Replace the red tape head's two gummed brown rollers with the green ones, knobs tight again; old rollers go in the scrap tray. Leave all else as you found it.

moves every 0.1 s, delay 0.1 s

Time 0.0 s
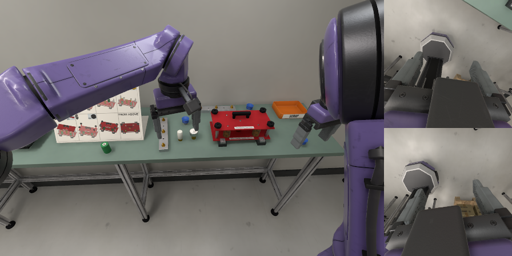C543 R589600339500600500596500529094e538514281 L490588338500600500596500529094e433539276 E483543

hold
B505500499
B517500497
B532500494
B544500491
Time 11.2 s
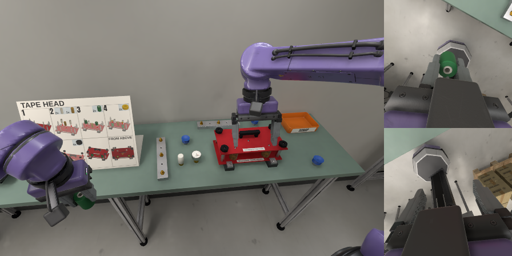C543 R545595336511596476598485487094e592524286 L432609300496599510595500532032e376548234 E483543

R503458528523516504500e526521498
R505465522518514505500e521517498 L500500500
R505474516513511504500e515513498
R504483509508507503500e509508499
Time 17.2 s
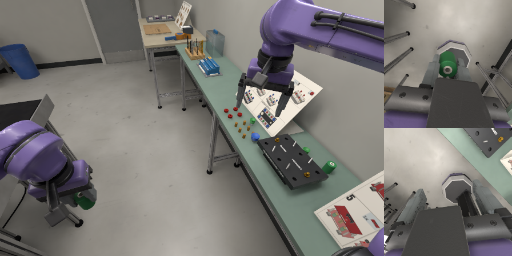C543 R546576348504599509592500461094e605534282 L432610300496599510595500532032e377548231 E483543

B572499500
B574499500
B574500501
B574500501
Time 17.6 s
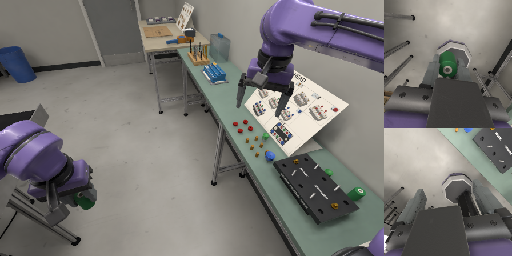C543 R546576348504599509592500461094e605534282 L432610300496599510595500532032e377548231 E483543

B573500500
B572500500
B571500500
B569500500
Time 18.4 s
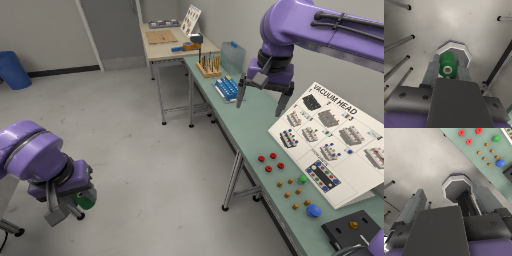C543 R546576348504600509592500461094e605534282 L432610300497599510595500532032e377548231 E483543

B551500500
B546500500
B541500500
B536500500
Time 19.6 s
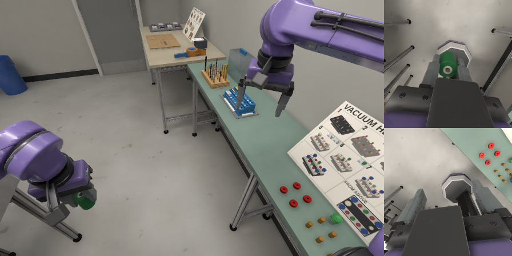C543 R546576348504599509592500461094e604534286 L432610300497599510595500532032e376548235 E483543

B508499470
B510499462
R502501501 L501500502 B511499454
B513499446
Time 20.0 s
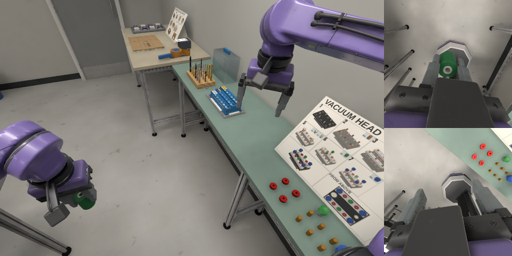C543 R546576348504599509592500461094e603533286 L432610300497599510595500532032e376548232 E483543

B515499439
L501500500 B516499434
B518498429
B519498425
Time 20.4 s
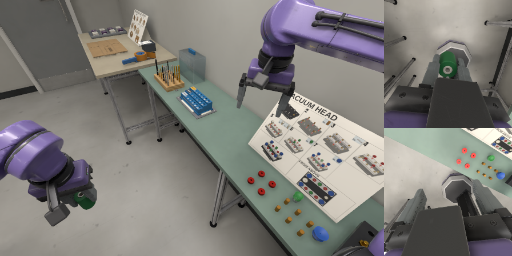C543 R546576348504599509592500461094e603534287 L432610300497599510595500532032e376548231 E483543

L501500501 B520498422
B520498421
B520498419
B520498420
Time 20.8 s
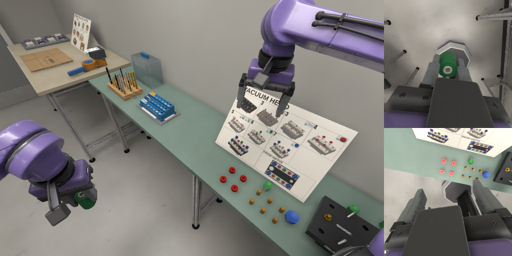C543 R546576348504600509592500461094e602534287 L433610300497599510595500532032e376547230 E483543

R501500500 B520498421
R501500500 B519498423
B518498426
B517498431
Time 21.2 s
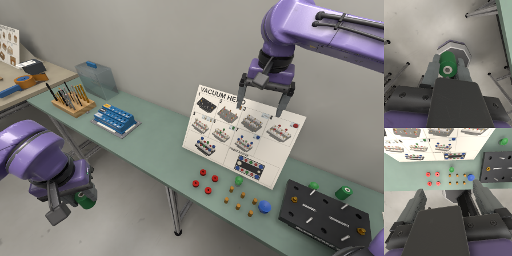C543 R547576348504600509592500461094e603534287 L433610300497599510595500532032e376547230 E483543

B516498436
B514498442
B512498449
R499499499 B511499457
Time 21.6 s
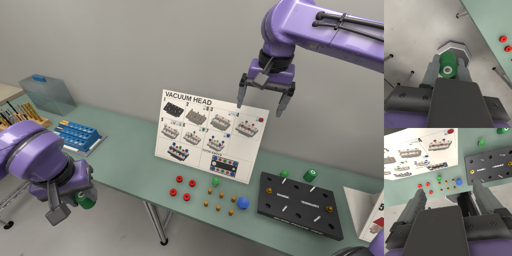C543 R547576348504600509592500461094e603534286 L433610300496599510595500532032e376547232 E483543

R499499499 B509499464
L499499499 B506499472
B504499481
R499499499 L499499498 B502499490
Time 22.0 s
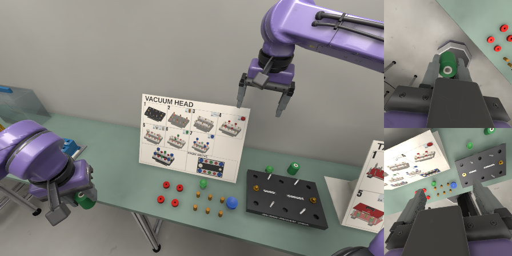C543 R546576348504600509592500461094e604534285 L432610300496599510595500532032e376547235 E483543

R498500499 L499500498
hold
hold
R500500500
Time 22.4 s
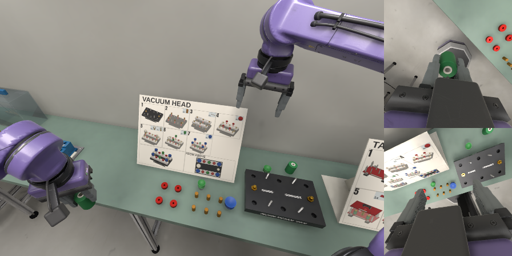C543 R546576348504599509592500461094e604534286 L432610300497599510595500532032e376548235 E483543

hold
hold
hold
hold
R508504500500499500497e508510501 B500500500
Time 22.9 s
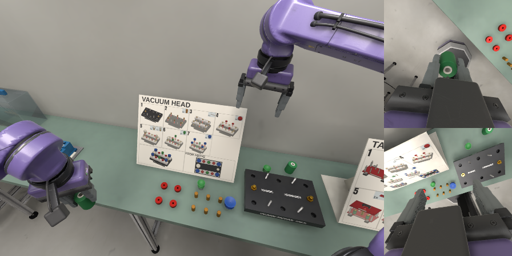C543 R546576348504600509592500461094e604533285 L432610300496599510595500533032e376548235 E483543

R518510501500498500491e517522503
R533518503500497500500e528540503
R545524505500496500494e533554502
R554529505500495500500e535563497
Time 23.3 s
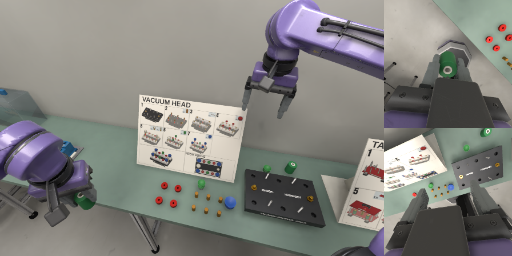C543 R551579348504599509593500463085e609540286 L432610300497599510595500532032e376548235 E483543

R559531505500495500494e531562492
R560532505500495499500e527557486
R560532505500495499494e521552484
R558534505500494499500
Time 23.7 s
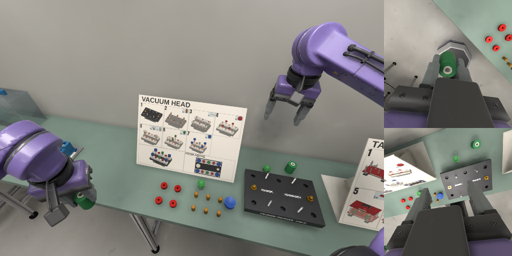C543 R569589350502599510595501468073e619560284 L432610300497599510595500532032e376548234 E483543

R556538505500495499496
R552544505500495499500
R546550505
R537556505500497499500
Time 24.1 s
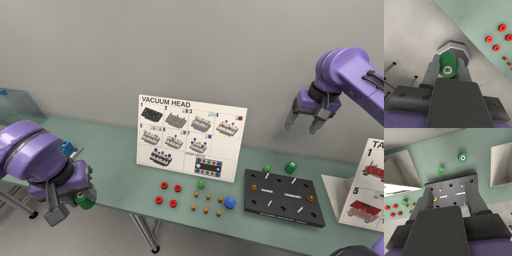C543 R588601352502599510597501474063e625576278 L432610300497599510595500532032e376548235 E483543

R529560504
R521564504
R516565504
R512564504
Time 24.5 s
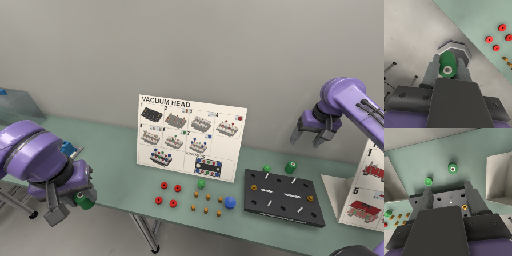C543 R599620353502600510597500477063e626588272 L432610300496599510595500532032e376548235 E483543

R510559504
R506549502
R503538501
R501523500
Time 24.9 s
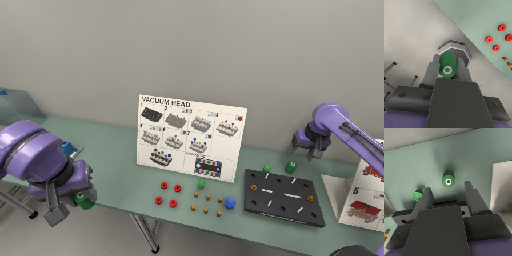C543 R603640354503600509597500477063e625593269 L432610300496599510595500532032e376548235 E483543

hold
hold
hold
hold
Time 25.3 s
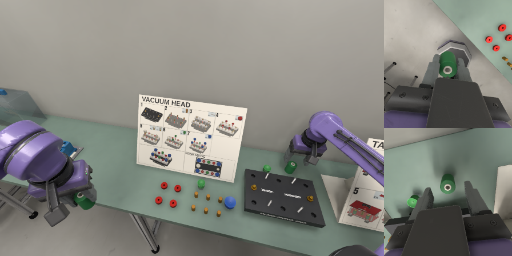C543 R603646354503599510597500477063e625594268 L432610300496599510595500532032e376548235 E483543

R500507501
R500515501
R500521500
R499523500
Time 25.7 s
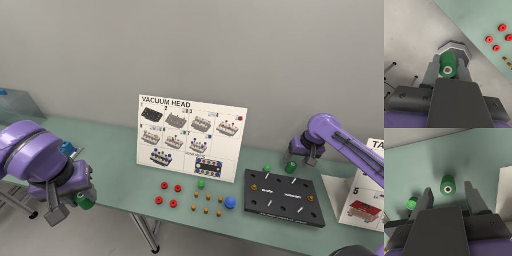C543 R603649355503599510597500477063e625594269 L432610300496599510595500532032e376548235 E483543

R499521500
R499517500
R500511500
hold
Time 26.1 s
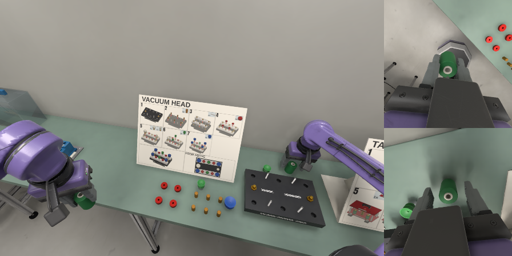C543 R603656355503599510597500477063e625594269 L432610300496599510595500532032e376548235 E483543

hold
hold
hold
R500500500500500500460
R500500500500500500460
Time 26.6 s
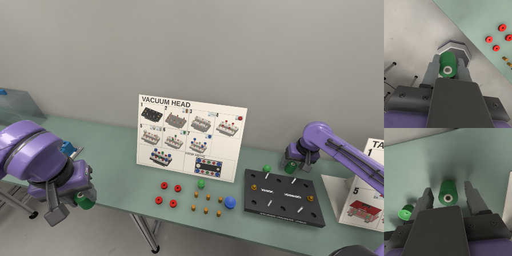C543 R603657355503599510597500477063e625594269 L432610300496599510595500532032e376548235 E483543

R500500500500500500460
R500499500500500500490
R500498500500500500490
R500489500500500500490
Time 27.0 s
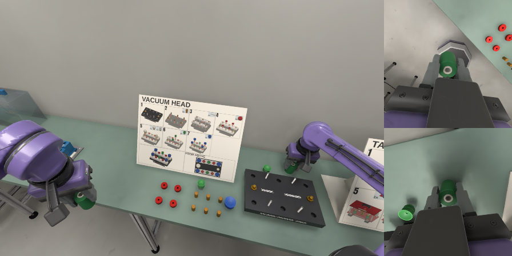C543 R603657355503599510597500477032e625594269 L432610300496599510595500532032e376548235 E483543

R499477500
R498464499
R495456498499499500500e501496500
R486453494499497500500
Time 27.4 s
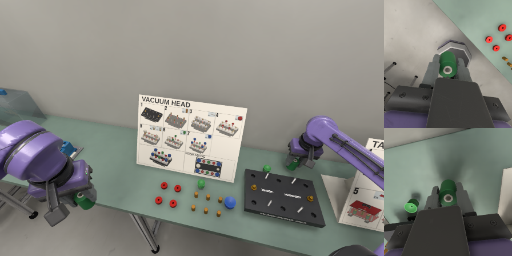C543 R602647355502599510597500477032e626593269 L432610300496599510595500532032e376548235 E483543

R474454491499495500500
R460462487500493500500
R449470483500491500500
R442477480499490500500
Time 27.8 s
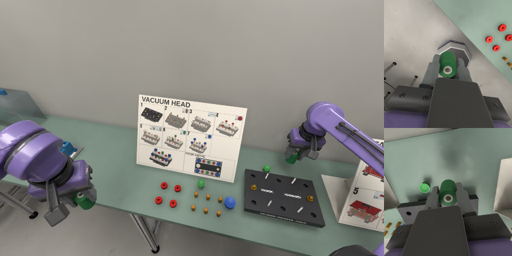C543 R591634351502599511599500484032e626590270 L432610300496599510595500532032e376548235 E483543

R439480479499490500500
R438481478499490501500
R438481478500489501500
R438481478500489501500
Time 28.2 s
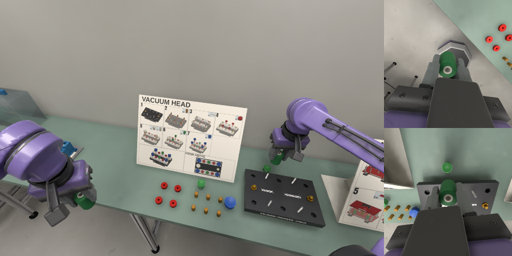C543 R574628345501599510600499494032e626584274 L432610300496599510595500533032e376548235 E483543

R437482478500489501500
R437482478499489500500
R437482478499489501500
R438481478499489501500
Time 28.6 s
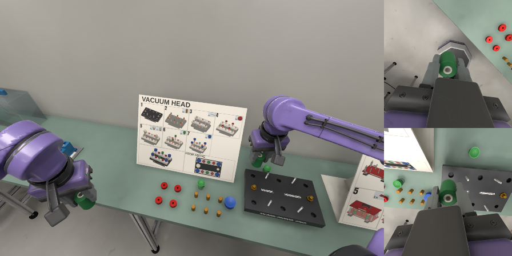C543 R553621338500599510600499507032e622571282 L432610300496599510595500533032e376548235 E483543

R438481478500490501500
R438481478500490501500
R439482478500489501500
R443484480499490501500
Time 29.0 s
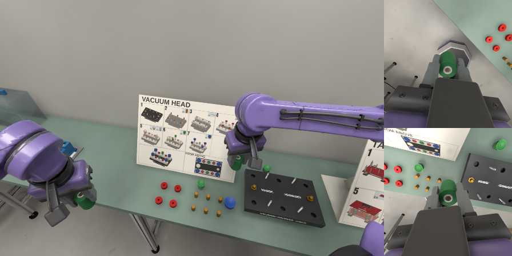C543 R533615331499599510598499518032e612553292 L432610300496599510595500533032e376548235 E483543

R450486482499491501500
R464489487499494501500
R477493492500496501500e482489508
R487496495e490496505
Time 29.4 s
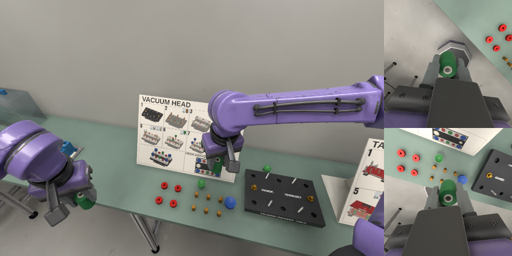C543 R517611326498600510596499528032e599541298 L432610300496599510595500533032e376548235 E483543

R492497497
R495498498500499500500
hold
hold
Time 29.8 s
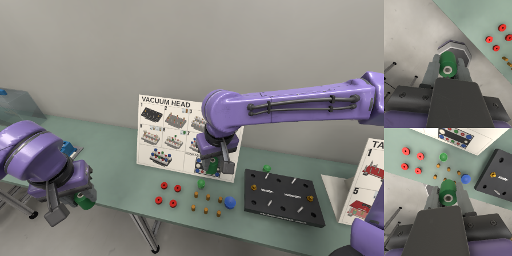C543 R514610325497600510596500529032e596539299 L432610300496599510595500532032e376548235 E483543

hold
hold
hold
B500500497
R500500500 B500500493
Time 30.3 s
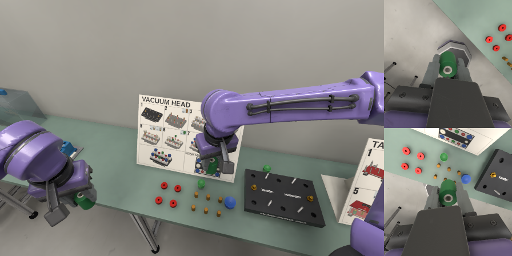C543 R514610325497600510596500529032e595539299 L432610300496599510595500532032e376548235 E483543

B500500487
B500500482
B500500476
B500500471
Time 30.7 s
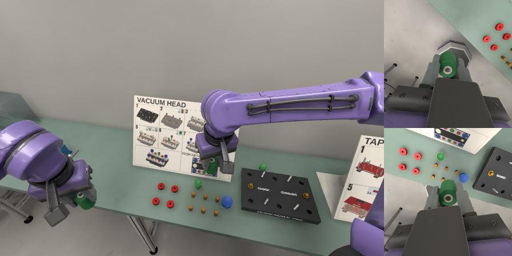C543 R514610325497600510596500529032e596539299 L432610300497599510595500532032e376548235 E483543

R501500500 B500500466
L501500500 B500500462
B500500458
B500500453
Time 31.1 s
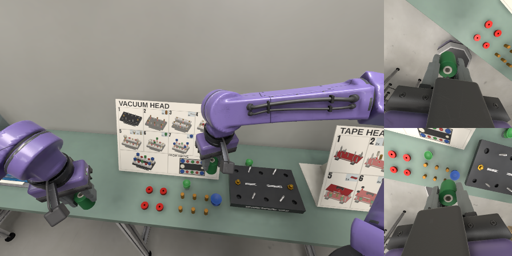C543 R514610325497600510596500529032e596539299 L432610300497599510595500532032e376548235 E483543

B500500448
B500500444
B500500440
L501499500 B500500436
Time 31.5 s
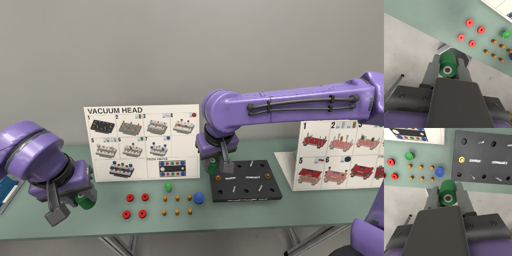C543 R514610325497600510596500529032e596539299 L433610300497599510595500532032e376548235 E483543

R501499500 B500500433
B500500430
B499500427
L500500500 B499500424
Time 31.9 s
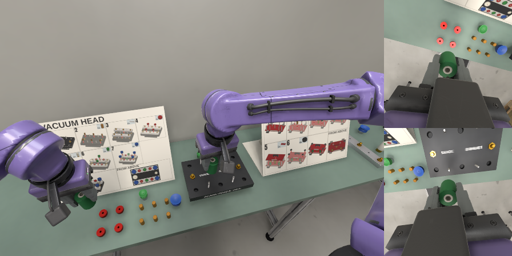C543 R515610325497600510596500529032e596539299 L433610300496599510595500532032e376547235 E483543

B500500421
B500500419
B500500417
B500500416
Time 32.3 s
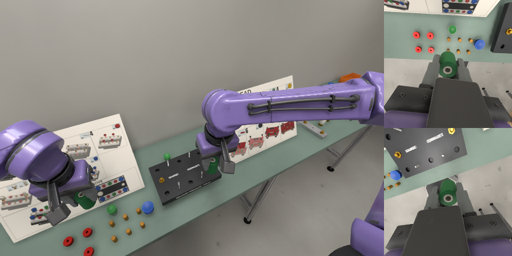C543 R515610325497600510596500529032e596539299 L433610300496599510595500532032e376547235 E483543

R501500499 B500500414
B500500414
B500500413
B500500413
